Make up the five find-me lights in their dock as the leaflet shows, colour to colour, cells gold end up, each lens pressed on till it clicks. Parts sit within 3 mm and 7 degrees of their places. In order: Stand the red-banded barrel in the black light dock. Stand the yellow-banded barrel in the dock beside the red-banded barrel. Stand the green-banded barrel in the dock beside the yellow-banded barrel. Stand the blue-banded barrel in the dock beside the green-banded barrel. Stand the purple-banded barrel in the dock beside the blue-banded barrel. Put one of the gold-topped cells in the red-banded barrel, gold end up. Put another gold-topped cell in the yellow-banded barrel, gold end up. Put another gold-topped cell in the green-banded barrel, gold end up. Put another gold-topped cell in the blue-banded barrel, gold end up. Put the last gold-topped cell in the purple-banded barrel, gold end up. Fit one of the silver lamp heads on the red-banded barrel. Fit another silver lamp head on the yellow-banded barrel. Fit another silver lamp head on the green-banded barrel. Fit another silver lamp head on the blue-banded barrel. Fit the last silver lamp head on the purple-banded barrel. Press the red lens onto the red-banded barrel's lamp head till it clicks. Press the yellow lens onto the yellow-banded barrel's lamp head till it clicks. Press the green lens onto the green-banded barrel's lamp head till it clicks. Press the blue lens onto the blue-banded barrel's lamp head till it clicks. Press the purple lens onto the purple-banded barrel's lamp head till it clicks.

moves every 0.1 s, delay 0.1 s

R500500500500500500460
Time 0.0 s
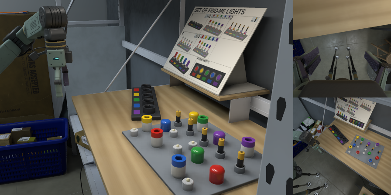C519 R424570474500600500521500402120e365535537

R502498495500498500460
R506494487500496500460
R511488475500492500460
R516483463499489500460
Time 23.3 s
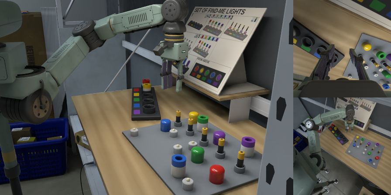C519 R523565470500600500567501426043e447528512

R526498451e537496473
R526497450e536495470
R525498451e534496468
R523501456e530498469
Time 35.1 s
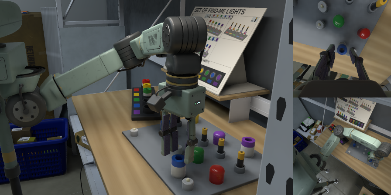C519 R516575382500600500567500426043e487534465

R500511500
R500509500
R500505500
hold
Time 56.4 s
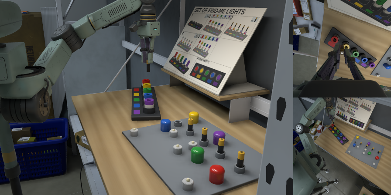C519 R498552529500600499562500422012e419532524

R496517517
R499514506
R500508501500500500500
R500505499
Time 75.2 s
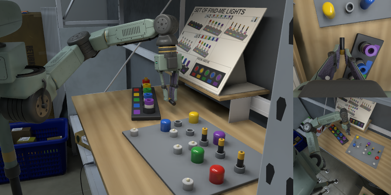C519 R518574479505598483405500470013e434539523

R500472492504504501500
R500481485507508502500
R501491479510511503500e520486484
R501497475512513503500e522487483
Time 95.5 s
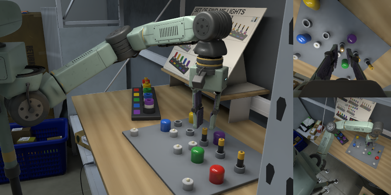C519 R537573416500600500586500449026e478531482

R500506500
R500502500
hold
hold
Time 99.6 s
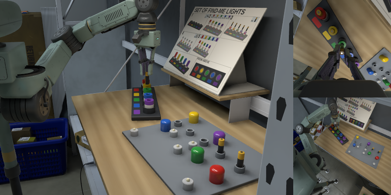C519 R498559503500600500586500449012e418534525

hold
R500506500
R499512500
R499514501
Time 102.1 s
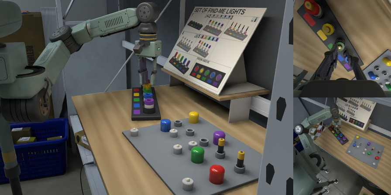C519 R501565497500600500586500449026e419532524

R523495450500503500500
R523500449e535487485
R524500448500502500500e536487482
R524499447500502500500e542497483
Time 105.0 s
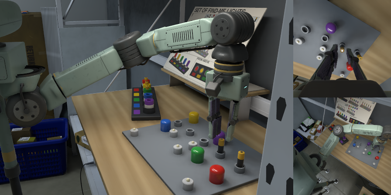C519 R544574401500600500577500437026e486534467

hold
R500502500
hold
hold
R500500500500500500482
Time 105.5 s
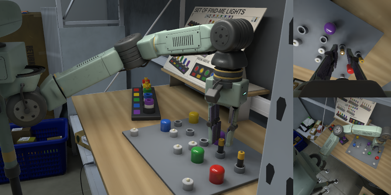C519 R544576401500600500577500437026e487535468

hold
hold
hold
hold
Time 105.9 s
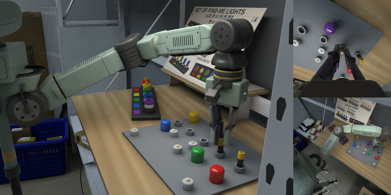C519 R544576401500600500577500437013e487535468

hold
hold
hold
R500495500
R500487500
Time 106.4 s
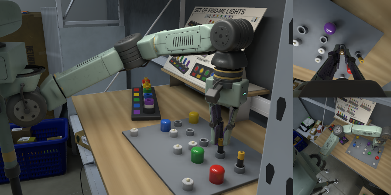C519 R544576401500600500577500437012e486535468

R498475502
R496467507
R491466519
R483475533
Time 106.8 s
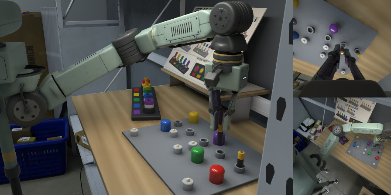C519 R543564404500600500577500437012e484529468

R476485545
R474491549
R474494550
R474494550
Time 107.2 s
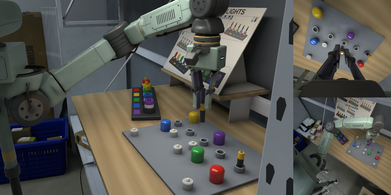C519 R533559423501600500577499437012e474527486

R473495550
R473494550
R474494550
R474494550e464502532
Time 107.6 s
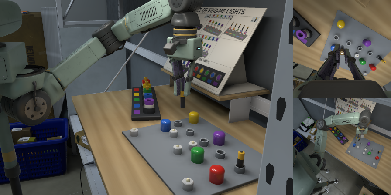C519 R522557443501600500577499437012e461528502

R474495551
R474494550
R474494550
R473495550
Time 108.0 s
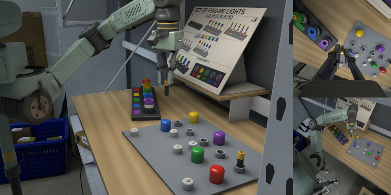C519 R511554464501600500577499437012e445530514

R473495550e462507521
R475495548e457497515
R479501541e460496511
R485511529
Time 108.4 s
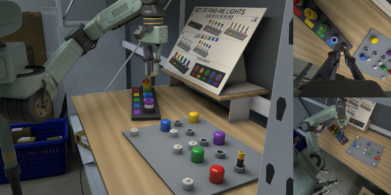C519 R502552481500600500577499437012e433531520

R492517516
R497514507
R499508501
R500505500
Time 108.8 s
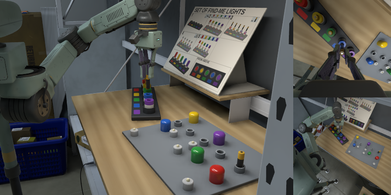C519 R499558487500600500577500437012e425534524

R500504500
hold
hold
hold
R500506501
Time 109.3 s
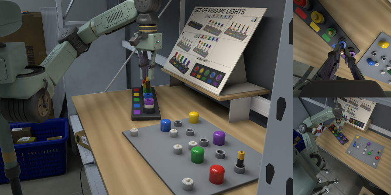C519 R499559487500600500577500437012e425535524

R500511501
R500514501e496502502
R500513500e493497500
R500514500e491494499
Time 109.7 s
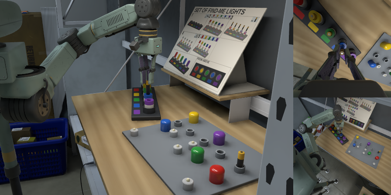C519 R499564487500600500577500437012e424535524

R500517500e492499501
R500517500e496503502
R500516500e498506503
R500512500
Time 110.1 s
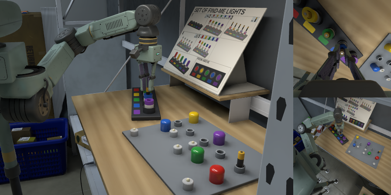C519 R499571487500600500577500437012e421536525

R500508500
hold
hold
R500501500
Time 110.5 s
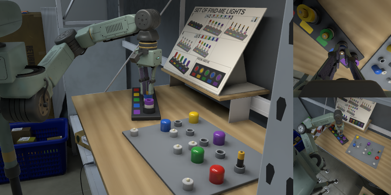C519 R499573487500600500577500437012e421537526

hold
R500501500500500500514
R500501500500500500513
hold
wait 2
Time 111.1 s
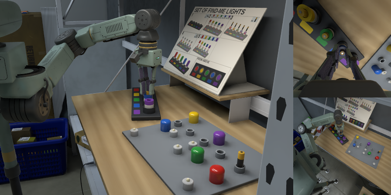C519 R499573487500600500577500437024e421537526

hold
R500500500
R501492499
R503483496
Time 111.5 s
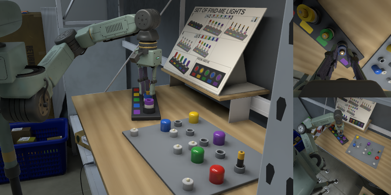C519 R499573487500600500577500437025e421536525

R509477483500501500500
R516479469
R523486456500501500500
R525495450500501500500
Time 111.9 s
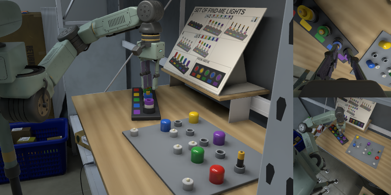C519 R504564479500600500577500436025e431530520

R527500448500501500500e541487477
R527500449500501500500e541489475
R527499448e547501475
R526500448499501499500e547506474
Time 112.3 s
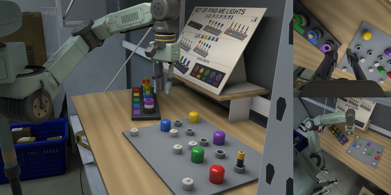C519 R515563458499600501576501435025e449527510

R527501447
R527500447500502499500
R527500447
R527500448
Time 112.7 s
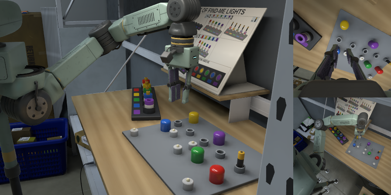C519 R525563436499600500575501433025e466527495

R527500449500501499500
R528500447
R528500447499501499500
R527500448499501499500
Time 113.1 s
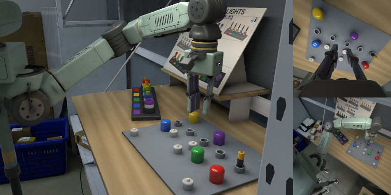C519 R536563415499600501574501433025e479527476

R527500449
R527501450500501499500
R524506455500502499500
R520511462
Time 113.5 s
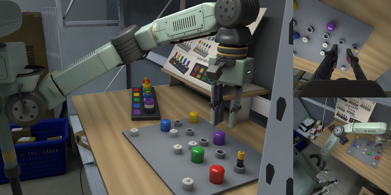C519 R547563394499600500573501432025e487530452

R513516477
R507517489
R503514498
R502508500
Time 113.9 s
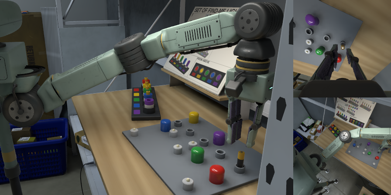C519 R551570385499600500572501431025e490533446

R501503501
hold
hold
hold
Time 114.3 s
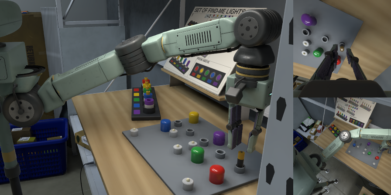C519 R552571385500600500572500431025e490534447

R500506500
R499512501
R500514501
R500511500
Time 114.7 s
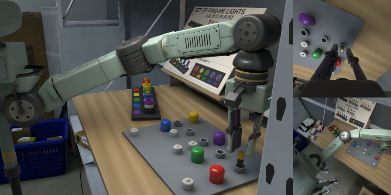C519 R551574385500600500572500431025e490534448

R500506500
hold
hold
hold
R500500500500500500482
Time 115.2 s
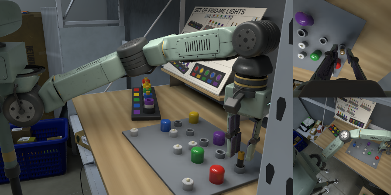C519 R551576385500600500572500431025e491536449

hold
hold
hold
hold
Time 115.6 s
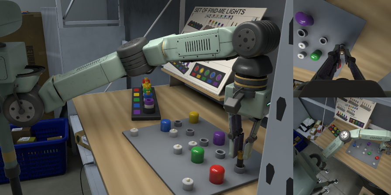C519 R551576385500600500572500431013e491536449

hold
hold
hold
R500498500
R500491500
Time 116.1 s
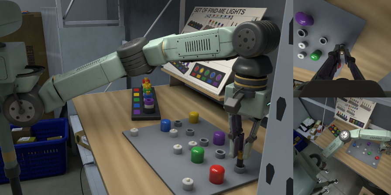C519 R551576385500600500572500431012e491536449

R499481500
R497470505
R493464512
R484469527
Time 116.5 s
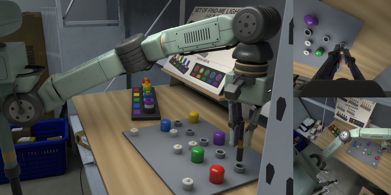C519 R550565387500600500572500431012e489531448

R476480540
R472490548e480486557
R470493550
R470494549
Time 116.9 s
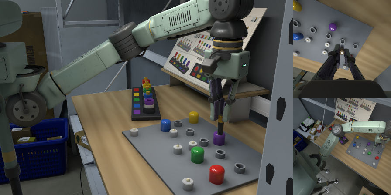C519 R540559405501600500572499431012e481525469

R469494550
R469494551
R470494550
R470495549
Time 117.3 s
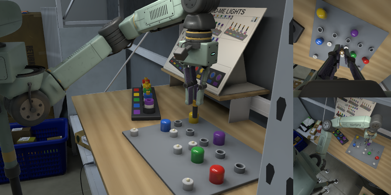C519 R528557425501600500572499431012e469523489

R470495549
R470494550
R470494551
R470495550e460505533
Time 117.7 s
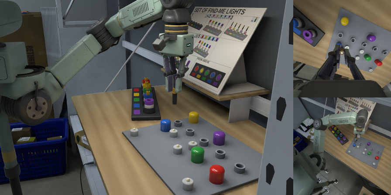C519 R515554445501600500572499431012e455525505

R470495549
R470494549
R472497546
R479506535
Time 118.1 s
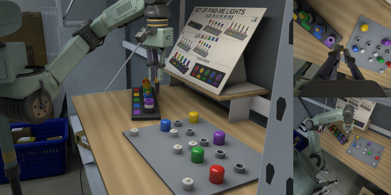C519 R504552465501600500572499431012e439528516

R486515523
R493516512
R498512505
R500507501
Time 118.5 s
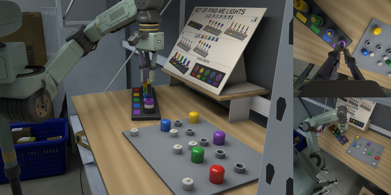C519 R500558471500600500572500431012e434533521

R500505500
hold
hold
hold
R500506500
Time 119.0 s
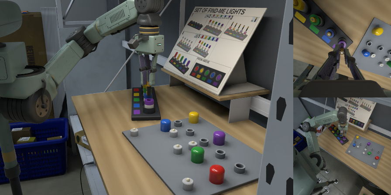C519 R500559471500600500572500431012e434534521

R500512500
R500514500
R500513500
R499514500
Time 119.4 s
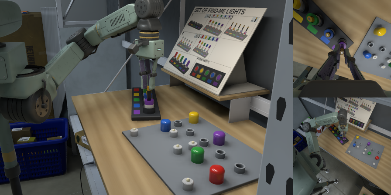C519 R500564471500600500572500431012e434536522

R500517500e496506504
R500517500
R500516500
R500511500
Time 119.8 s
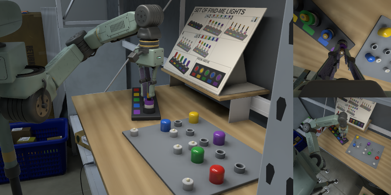C519 R500571471500600500572500431012e433539524

R500508500
hold
hold
R500501500500500500514
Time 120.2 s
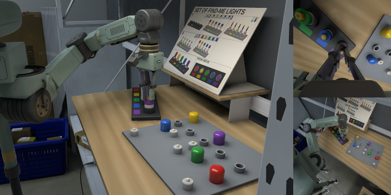C519 R500572471500600500572500431011e432540524

hold
hold
hold
hold
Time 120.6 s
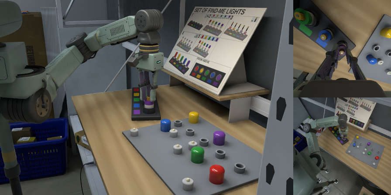C519 R500573471500600500572500431026e432540524

hold
R500499500
R500492499
R499483495500500500509
R495478482
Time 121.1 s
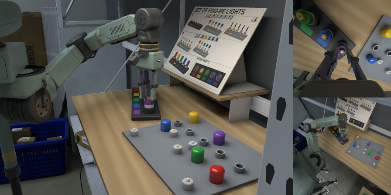C519 R500569470500600500572500431026e433538523

R491479467500501500500
R488487454500502500500
R487495449
R485500445500501500500e518481482
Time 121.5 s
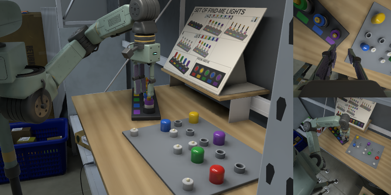C519 R496564457500600500571500430035e437533520

R485501446500502500500e518480480
R487506451e522490483
R489512459e529505488
R493521474e524514495
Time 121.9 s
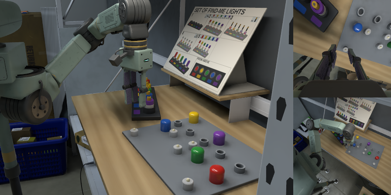C519 R490566434500600501570501429035e448527511

R497527487e514514500
R499526495e506512503
R500521498499501500500e502509504
R500514500
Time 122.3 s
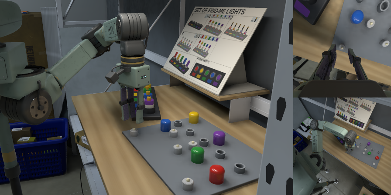C519 R489576430500600501570500428035e452531511

R500507501
R500502500
hold
R500500500
hold
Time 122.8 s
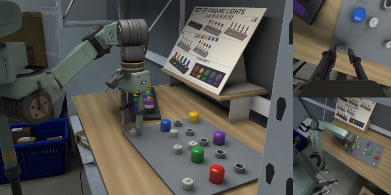C519 R489578430500600500569500428035e452532511

R500501500
R500506500
R500511500
R500513500
R500513500
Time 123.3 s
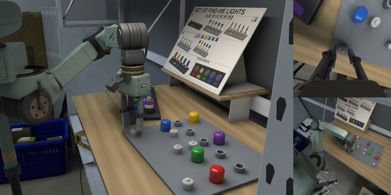C519 R489581430500600500569500428035e452533512

R500511500
R500509500
R500505500
hold
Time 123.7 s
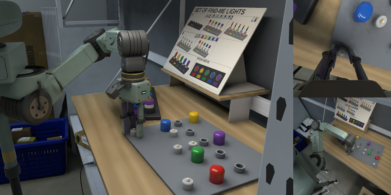C519 R489585430500600500569500428035e453535513

hold
R500500500500500500479
hold
hold
hold
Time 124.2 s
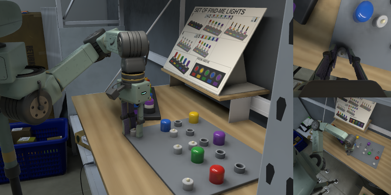C519 R489585430500600500569500428025e453535513

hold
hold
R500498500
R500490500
